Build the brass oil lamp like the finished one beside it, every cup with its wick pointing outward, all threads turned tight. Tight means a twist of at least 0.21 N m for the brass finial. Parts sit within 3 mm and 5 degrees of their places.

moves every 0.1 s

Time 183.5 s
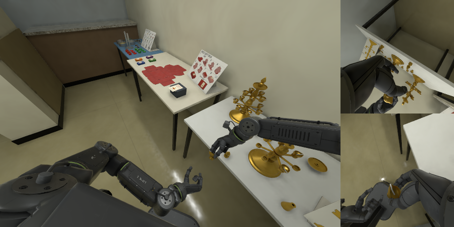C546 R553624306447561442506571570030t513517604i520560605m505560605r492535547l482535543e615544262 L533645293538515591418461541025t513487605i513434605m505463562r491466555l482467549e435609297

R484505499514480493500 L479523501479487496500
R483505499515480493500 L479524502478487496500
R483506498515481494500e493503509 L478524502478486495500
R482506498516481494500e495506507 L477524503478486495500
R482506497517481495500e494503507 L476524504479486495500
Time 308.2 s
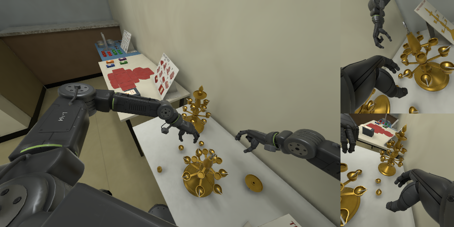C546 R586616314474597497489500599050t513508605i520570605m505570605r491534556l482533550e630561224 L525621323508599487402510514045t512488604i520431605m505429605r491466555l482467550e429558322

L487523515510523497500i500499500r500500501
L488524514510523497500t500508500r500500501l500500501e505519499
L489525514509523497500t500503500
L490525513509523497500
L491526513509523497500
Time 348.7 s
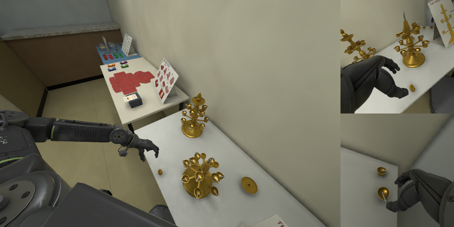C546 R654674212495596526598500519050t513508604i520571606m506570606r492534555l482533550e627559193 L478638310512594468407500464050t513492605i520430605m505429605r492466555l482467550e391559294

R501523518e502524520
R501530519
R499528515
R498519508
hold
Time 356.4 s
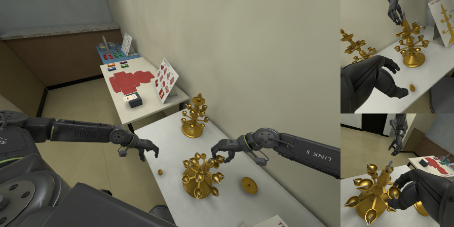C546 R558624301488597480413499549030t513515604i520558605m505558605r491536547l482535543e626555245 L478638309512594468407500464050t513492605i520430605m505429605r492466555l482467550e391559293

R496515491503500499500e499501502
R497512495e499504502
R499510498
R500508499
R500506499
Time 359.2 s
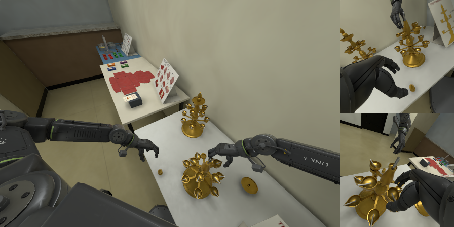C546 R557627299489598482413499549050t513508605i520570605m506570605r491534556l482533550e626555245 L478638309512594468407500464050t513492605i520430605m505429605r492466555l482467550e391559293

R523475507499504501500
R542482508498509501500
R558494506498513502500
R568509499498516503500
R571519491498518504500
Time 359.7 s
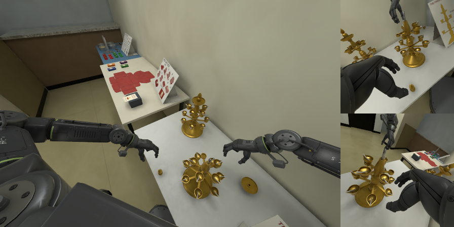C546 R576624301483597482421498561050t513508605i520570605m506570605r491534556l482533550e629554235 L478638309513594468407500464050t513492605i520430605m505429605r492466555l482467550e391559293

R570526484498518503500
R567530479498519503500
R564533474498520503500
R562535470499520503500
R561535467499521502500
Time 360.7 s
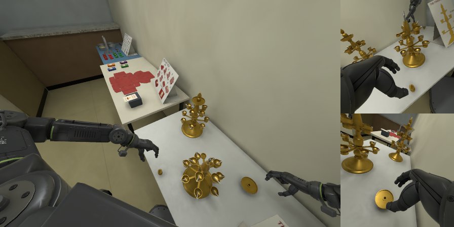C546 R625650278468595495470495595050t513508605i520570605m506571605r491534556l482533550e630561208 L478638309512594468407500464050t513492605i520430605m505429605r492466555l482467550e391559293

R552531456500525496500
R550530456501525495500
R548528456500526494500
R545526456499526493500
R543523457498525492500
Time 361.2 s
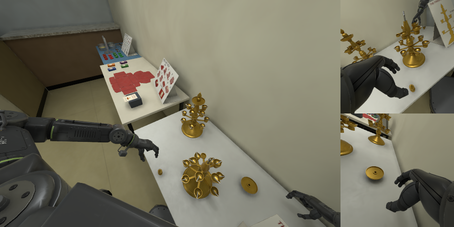C546 R645662261474597505504496600050t513508605i520570605m506571605r491534556l482533550e629563202 L478638309512594468407500464050t513492605i520430605m505429605r492466555l482467550e391559294

R541521458498525491500
R540519458497524490500
R538518458496524490500
R537515458495524490500
R535513459494524490500
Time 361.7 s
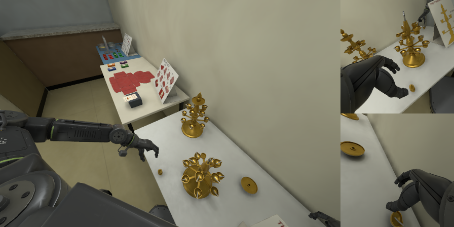C546 R662670244489599507537498593050t513508605i520570605m506571605r491534556l482533550e628564199 L478638309512594468407500464050t513492605i520430605m505429605r492466555l482467550e391559294

R534509460493523490500
R531506463493521491500
R522503472494516494500
hold
R504500494
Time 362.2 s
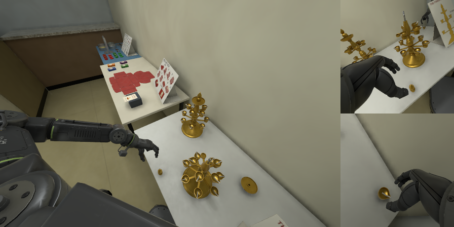C546 R672672232499600500557500582050t513508605i520570605m506571605r491534556l482533550e627564197 L478638309512594468407500464050t513492605i520430605m505429605r492466555l482467550e391559294

hold
hold
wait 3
R498499501
hold
hold
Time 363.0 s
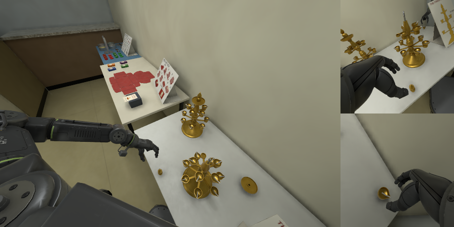C546 R672672232499600500558500582050t513508605i520570605m506571605r491534556l482533550e627564197 L478638309512594468407500464050t513492605i520430605m505429605r492466555l482467550e391559294

hold
hold
R497512504
R495524509e498522514
R494533510e496531518
R496532507500500499500e495531518
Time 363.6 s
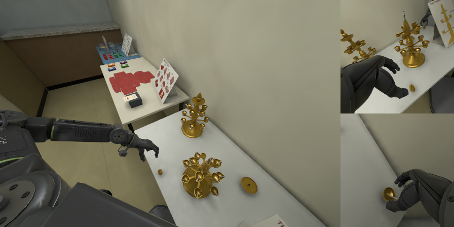C546 R671680235499600500558501582050t513508605i520570605m506571605r491534556l482533550e627570200 L478638309512594468407500464050t513492605i520430605m505429605r492466555l482467550e391559294

R497523503
hold
hold
R499500500
hold
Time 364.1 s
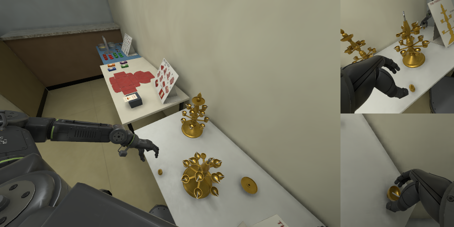C546 R670684235500600500558500582050t513508605i520570605m506571605r491534556l482533550e626576203 L478638309512594468407500464050t513492605i520430605m505429605r492466555l482467550e391559294

hold
Rt500505500i499495500m500495500
hold
Ri500495500m500495500
Rt500504500i500495500m500495500
Rt500504500i500495500m500495500
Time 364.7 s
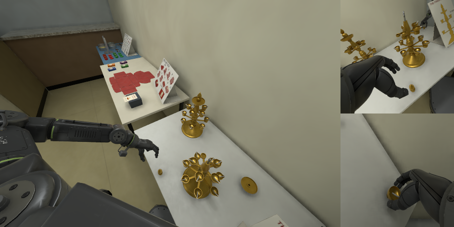C546 R670684235500600500558500582039t513513605i520564605m506565605r491534556l482533550e626576203 L478638309512594468407500464050t513492605i520430605m505429605r492466555l482467550e391559294

Rt500504500i500495500m500495500
Rt500505500i500495500m500495500
Rt500505500i500495500m500495500
Rt500501500i500499500m500499500
Rt500506499i500498499m500498499r500500499
Rt501511498i499496499m500496499r500500497l501500498
Rt501514497i499495499m500495498
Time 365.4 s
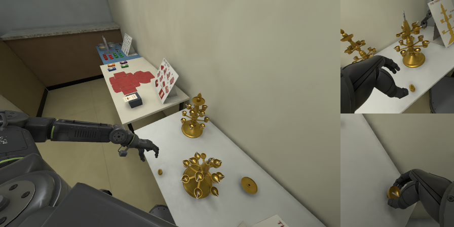C546 R670684235500600500558500582031t513516605i520559605m506560605r491534555l482533549e626575203 L478638309512594468407500464050t513492605i520430605m505429605r492466555l482467550e391559294

R500496499
R500491499i499493499m499493498r500500498l501500498
R495485506500498500500r500500498
R487480519500496500500i499492498r500500498l500500498
R477478533500491500500
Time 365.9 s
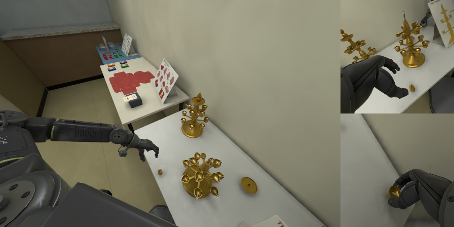C546 R669681237500600500556500583029t513517604i520559606m505559605r492534551l482533546e627572201 L478638309512594468407500464050t513492605i520430605m505429605r492466555l482467550e391559294

R467479545500486501500t500513497r500500498l500500498
R460481552499481501500
R456481555499478501500
R453480554499477501500i500494499r500501498l500501498
R450478553499477501500
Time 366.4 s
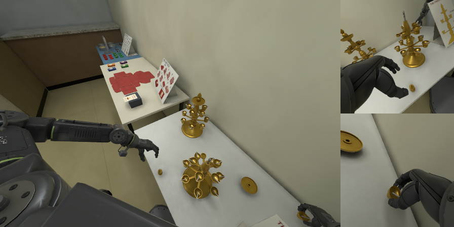C546 R655673257499600498535502594029t512517604i520559605m505559605r492534549l482534544e628567201 L478638309512594468407500464050t513492605i520430605m505429605r492466555l482467550e391559294

R449476551500476501500e504492512 Le500501500
R447475549500476501500e504493513
R446473547500475501500e504493515
R444473545499475501500i499493498r500501499l500501500e503497515
R444471543499475501500e502499514
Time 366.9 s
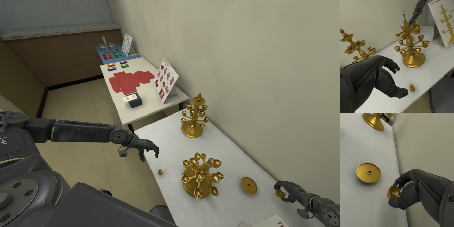C546 R635664277500600497503503600029t512517604i520559605m505559605r492534548l482535543e629564206 L478638309512594468407500464050t513492605i520430605m505429605r492466555l482467550e391559293

R443470540499475500500
R444468538500475500500
R445468535500474500500
R445468533500474501500
R446468530500474501500
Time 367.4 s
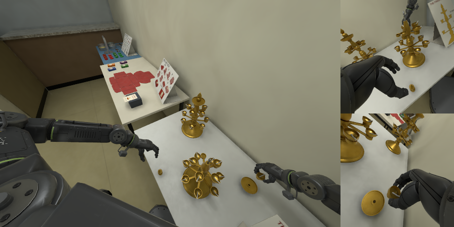C546 R614652293501600496468504595029t512517604i520559605m505559605r492535547l482535543e630565212 L478638309512594468407500464050t513492605i520430605m505429605r492466555l482467550e391559293

R447468528501474501500
R447468526501475501500
R448468523501475501500e498501531
R448469521500475501500e497500534
R448469519501475500500
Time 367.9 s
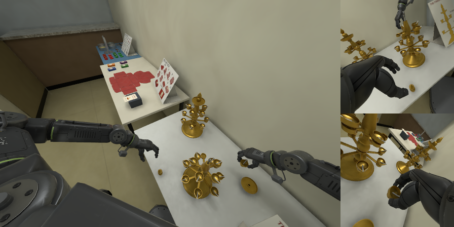C546 R593639303502600497437503578029t512517604i520559605m505559605r492535547l482535543e630566223 L478638309512594468407500464050t513492605i520430605m505429605r492466555l482467550e391559293

R448470517501475501500
R448470515501474501500
R449471514501474501500
R449472512500475501500t502513498i498493499m501494498r500501500
R448473510500475501500e486499542
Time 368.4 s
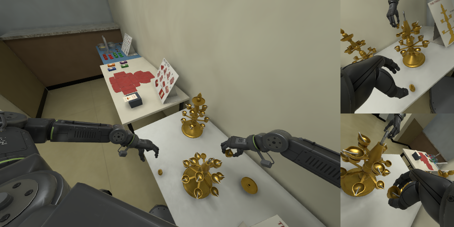C546 R572627310502600499414502551029t512517604i520559605m505559605r492535547l482535543e627566238 L478638309512594468407500464050t513492605i520430605m505429605r492466555l482467550e391559293

R447476508500475501500e484499542
R446478505501475502500e481498543
R448486503501476502500
R452497500501478502500
R463504498500482501500
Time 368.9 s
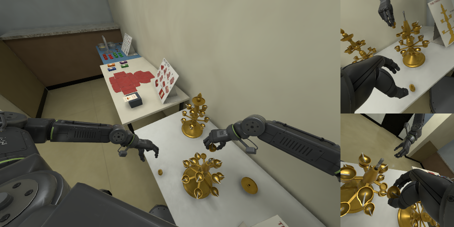C546 R551620313501600500402501519030t513517605i520559606m506559605r492536547l482535543e620566254 L478638309512594468407500464050t513492605i520430605m505429605r492466555l482467550e391559293

R477505498500489501500
hold
hold
hold
hold
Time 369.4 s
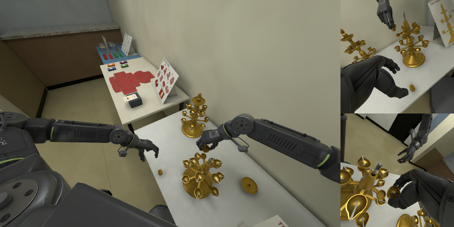C546 R545622313500600500400500509030t513517605i520559606m506559605r492536547l482535543e617568258 L478638309512594468407500464050t513492605i520430605m505429605r492466555l482467550e391559293

hold
hold
R501500498
R502500497
hold
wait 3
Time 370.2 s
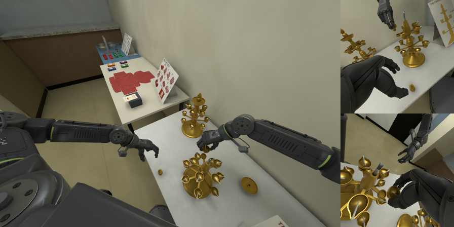C546 R546622312500600500400500509030t513517605i520559606m506559605r492536547l482535543e617568257 L478638309512594468407500464050t513492605i520430605m505429605r492466555l482467550e391559293

R499505495500501500500
R497511491
R497515490500502500500
R498515491
R499513494
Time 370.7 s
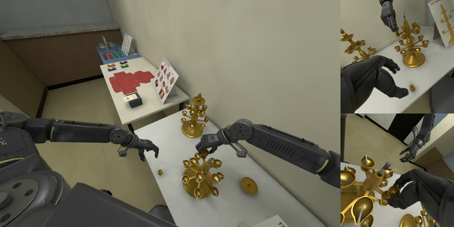C546 R545627310500600500401500511030t513517605i520559606m506559605r492536547l482535543e617570256 L478638309512594468407500464050t513492605i520430605m505429605r492466555l482467550e391559293

R500510497
R500508498
R500507499
hold
Rt500513497
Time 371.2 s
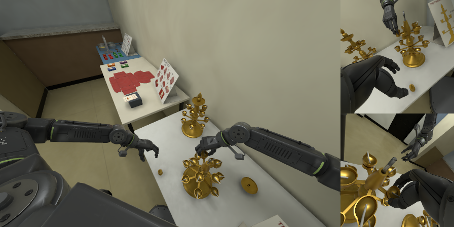C546 R545630310500600499401500511030t513517605i520559606m506559605r492536547l482535543e617572256 L478638309512594468407500464050t513492605i520430605m505429605r492466555l482467550e391559293

hold
hold
Rt500507499i500496499m500497499
Rt501500500i500500501m500499500
Rt500499500i500501500m500501500
Rt500499500i500502500m500502500
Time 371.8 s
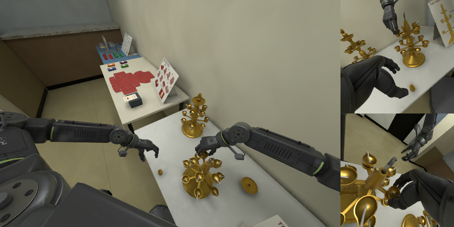C546 R545630310500600500401500511032t513515605i520560606m506560605r492536547l482535543e617572256 L478638309512594468407500464050t513492605i520430605m505429605r492466555l482467550e391559293

Rt500498500i500502499m500503500
Rt500498500i500503500m500503500
Rt500493500i500509500m500508500r500500501l500498502
Ri500509500m500508500r500498505l500499502
Rr500499504l501498505
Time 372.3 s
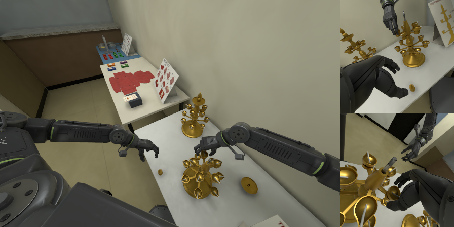C546 R545630310500600500401500511048t513509605i520569606m506569605r492535550l481534545e617572256 L478638309512594468407500464050t513492605i520430605m505429605r492466555l482467550e391559293

Rm500503500l501499503
Rr500500502
Rl500500501
Rr500500502
Rt500501500l500500501
R501498499r500500502l500500501
R501497499l500500501
R500493499l500500501
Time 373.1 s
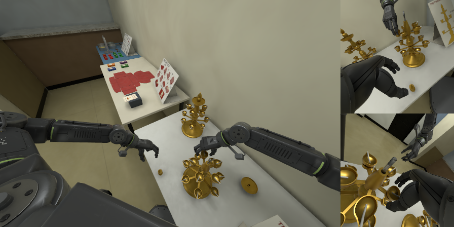C546 R545630310500600500401500511050t513508605i520571605m506570605r492535554l482533549e617572256 L478638309512594468407500464050t513492605i520430605m505429605r492466555l482467550e391559293

R500487498r500499501l500500501
R504479500501500500500
R513471503502501500500
R527471506503502500500e511483489
R544480507504503500500
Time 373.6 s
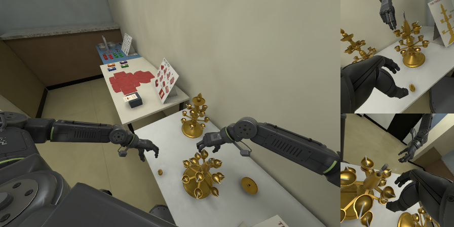C546 R548622311500600501401500512050t513508605i520571605m506570605r492534555l482533550e619568254 L478638309513594468407500464050t513492605i520430605m505429605r492466555l482467550e391559293

R546490505504503500500
R533497503
hold
hold
hold
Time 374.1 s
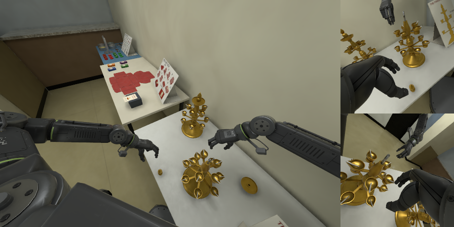C546 R560619313500600505401499515050t513508605i520571605m506570605r492534555l482533550e623566248 L478638309512594468407500464050t513492605i520430605m505429605r492466555l482467550e391559293

hold
R500499498t500493500i498505500m498505500r500498499l501499499
Ri498504500
Ri498506500m498506501r500498499l501499499
Ri500506499m500506500r500498499l501499500
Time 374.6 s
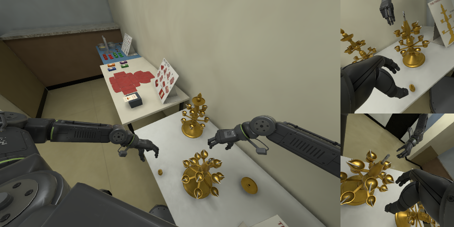C546 R560619313500600505401499515061t513502605i518575606m504575606r492532555l482532549e623566248 L478638309512594468407500464050t513492605i520430605m505429605r492466555l482467550e391559293

Ri501506499m500506500r500498499
Ri501506499m500506500r500498500
Ri501506499m500506500l500499501
Ri500506499m500506500r500499501
Ri500506499m500506500r500499501l501499501
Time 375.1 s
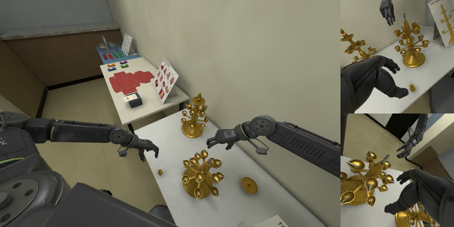C546 R560619313500600505401499515071t513501605i519585604m504585606r492529555l483531549e623566248 L478638309512594468407500464050t513492605i520430605m505429605r492466555l482467550e391559293

Ri500505498m500506499r500499501
Ri500505498m500506499r500499501
Ri500505498m500506499l501499501
Ri500505498m500506499
Ri501505498m500506499
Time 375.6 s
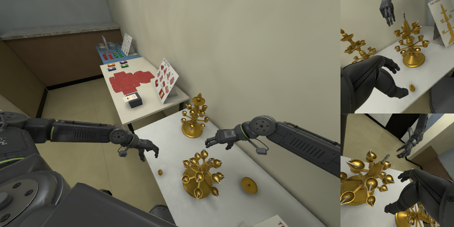C546 R560619313500600505401499515080t513501605i519593601m504594605r492528556l484529551e623566248 L478638309512594468407500464050t513492605i520430605m505429605r492466555l482467550e391559293

R511505498501501500500i501505498m500506498l501499501
R529514495502502500500i501505498m500506498
R545525492503503500500i500505498m500506498l501500501
R554533488503503500500t500499500i500505497m500505498
R555539485503503500500i500505497m500504499
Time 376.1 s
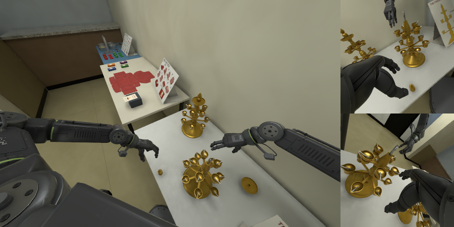C546 R571626311500600507402498517080t513501605i520601598m504604602r492528557l484529551e625568241 L478638309513594468407500464050t513492605i520430605m505429605r492466555l482467550e391559293

R553543483502503499500t499499500i500505497m500503499e506508474
R550545481500503499500t499499500i501505497e504508478
R548546480i501505497m500502499e502509483
R547547479498502499500i501505497
R546548477i500504497
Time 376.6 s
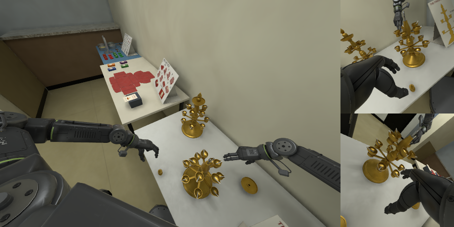C546 R591644304500600508402499521080t512500605i521609593m504607601r492528557l484529551e627572231 L478638309512594468407500464050t513492605i520430605m505429605r492466555l482467550e391559293

R545548476497501500500
R545548476497501500500i500502498
R545548476497501500500i500502498
R544547476497501500500
R542544477497501499500
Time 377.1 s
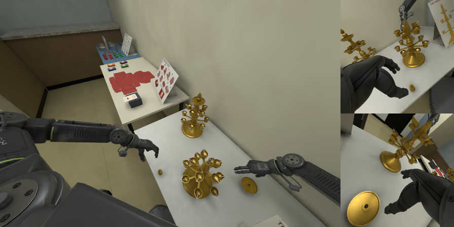C546 R610663294499600504402499522080t512499605i521609593m504608600r492528557l484529551e625580230 L478638309512594468407500464050t513492605i520430605m505429605r492466555l482467550e391559293

R538539479497501499500i500502498
R529529484
R518516490i500502498
R507506496499500499500i500502498
R502501498
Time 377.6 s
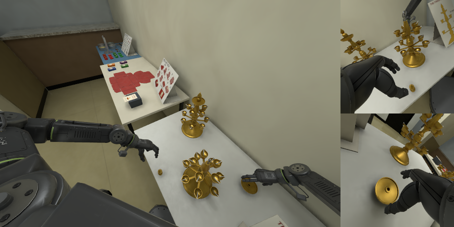C546 R621674289500600501403499523080t512499605i520608594m504608600r492528557l484529551e621586232 L478638309512594468407500464050t513492605i520430605m505429605r492466555l482467550e391559293

Ri500502498
R500500499500500500500
Ri500502498
hold
Ri501502498
R499500499t501502500i501504496
R498507496e498501504
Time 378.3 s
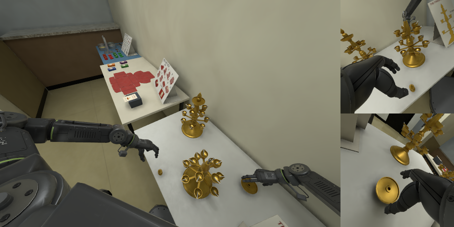C546 R621675288500600500403500523080t512500605i521607594m504608600r492528557l484529551e621586233 L478638309512594468407500464050t513492605i520430605m505429605r492466555l482467550e391559293

R496515493
R496523492i500504496
R496527493i500504496
R497527496
R498522498i500504496
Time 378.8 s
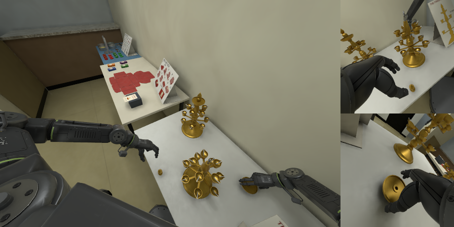C546 R620683286499600500403499523080t513502605i521610593m504608600r492528557l484529551e617591235 L478638309512594468407500464050t513492605i520430605m505429605r492466555l482467550e391559293

R499515498
Ri501504496
Ri501504496
Ri501504496
Ri500504496
Ri500504496
Rt500518500m500488505
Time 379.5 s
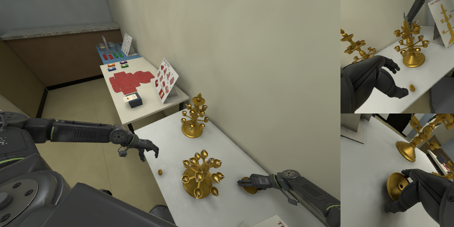C546 R619687286500600500403500523080t513502605i521612591m504608600r492528557l484529551e615594238 L478638309512594468407500464050t513492605i520430605m505429605r492466555l482467550e391559293

hold
Rm500487505
Rt500509499m499487504
Rt499512499
Rt499514499
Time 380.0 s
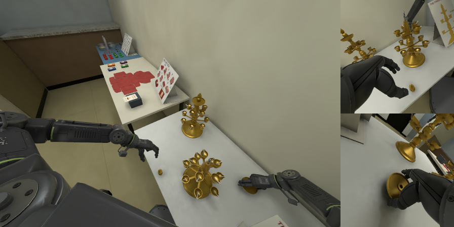C546 R619687286500600500403499523079t513514605i521612590m502600604r492528557l484529551e615594238 L478638309512594468407500464050t513492605i520430605m505429605r492466555l482467550e391559293

Rt498515499
hold
Rt499514499
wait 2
R499499500
R499497500
R499494500
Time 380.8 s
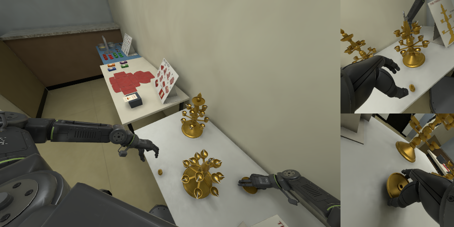C546 R619687286500600500403500523079t512515606i521613590m502600603r492528557l484529551e615594237 L478638309512594468407500464050t513492605i520430605m505429605r492466555l482467550e391559293

R500491500
R500487499
R499485499
R499487499
hold
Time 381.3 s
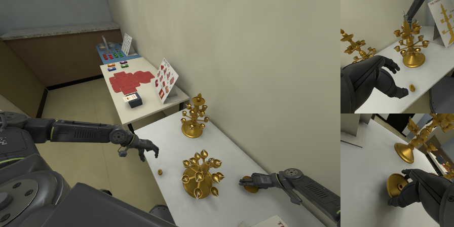C546 R619683286500600500403500523079t513516606i521613590m502601603r492528557l484529551e618591235 L478638309512594468407500464050t513492605i520430605m505429605r492466555l482467550e391559293

R500494499
hold
hold
hold
R499492499
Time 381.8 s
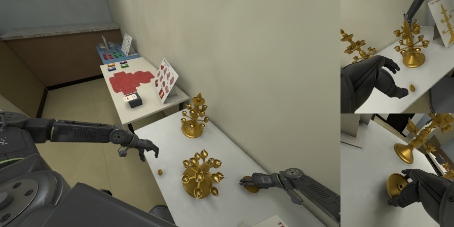C546 R619682286500600500403500523079t513516606i521613590m502601603r492528557l484529551e618590234 L478638309512594468407500464050t513492605i520430605m505429605r492466555l482467550e391559293

R499485500
R497472504
R495460508
R488447513501501500500e519469489
R481439516501502501500e518466488
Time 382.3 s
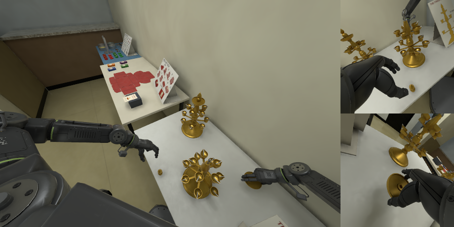C546 R617669289501600501403500523079t513516606i521613589m501601603r492528557l484529551e623583230 L478638309512594468407500464050t513492605i520430605m505429605r492466555l482467550e391559293

R473436517501502501500e516466488
R467436516501502501500
R462437515
R459438514
R457440513500501502500
